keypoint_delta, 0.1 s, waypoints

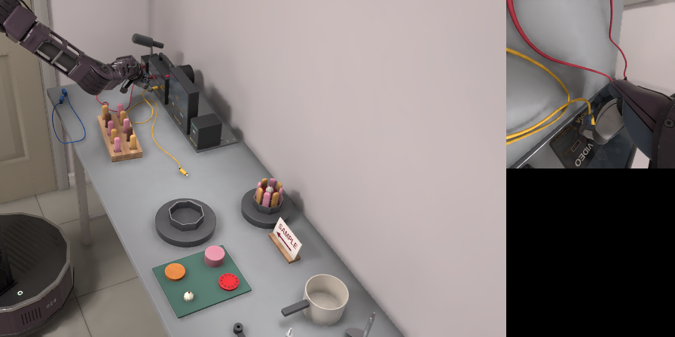R -247 1251 1884, 72 67 18, -51 34 79, 1, tips 16 26 91, 16 42 91, 6 37 60, -8 34 53, -18 33 48. Base. Camera 1295, 7 64 76, 99 -11 0

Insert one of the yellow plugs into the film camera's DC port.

R507499507499500504503497497t500508497i501494497m500500494r500500496l500501496 B500500500
